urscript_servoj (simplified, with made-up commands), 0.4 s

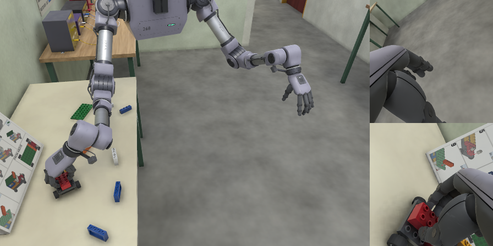R joints 39 18 50 -26 -85 61, 558 -554 56, -24 -7 -97, 25 -97 1, 25, tips 15 27 124, 22 68 125, 5 67 125, -12 43 56, -28 40 51. L joints 26 26 93 25 -82 1, 593 425 134, 0 0 -100, -100 0 0, 96, tips 15 12 123, 26 -105 124, 5 -106 125, -16 -106 122, -40 -102 103. Torso joints 387. Base. Camera 1337 -413 846, -72 31 -62, 40 92 0
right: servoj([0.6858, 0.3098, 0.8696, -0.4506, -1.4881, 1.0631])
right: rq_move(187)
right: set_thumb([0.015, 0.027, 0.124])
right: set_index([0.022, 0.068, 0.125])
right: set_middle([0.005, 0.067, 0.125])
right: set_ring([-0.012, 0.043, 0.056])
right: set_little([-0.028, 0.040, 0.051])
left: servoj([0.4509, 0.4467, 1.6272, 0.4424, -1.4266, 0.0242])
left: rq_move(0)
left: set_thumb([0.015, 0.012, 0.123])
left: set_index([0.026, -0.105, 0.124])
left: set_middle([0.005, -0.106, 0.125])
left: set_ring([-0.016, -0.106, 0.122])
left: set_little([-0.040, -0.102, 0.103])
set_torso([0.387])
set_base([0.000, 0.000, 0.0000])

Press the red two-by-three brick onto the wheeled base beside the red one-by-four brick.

right: servoj([0.6801, 0.3029, 0.8467, -0.4541, -1.4752, 1.0728])
right: rq_move(226)
right: set_thumb([0.019, 0.057, 0.113])
right: set_index([0.021, 0.053, 0.120])
right: set_middle([0.005, 0.052, 0.119])
left: servoj([0.4489, 0.4493, 1.6294, 0.4446, -1.4273, 0.0251])
set_base([0.000, 0.000, 0.0003])
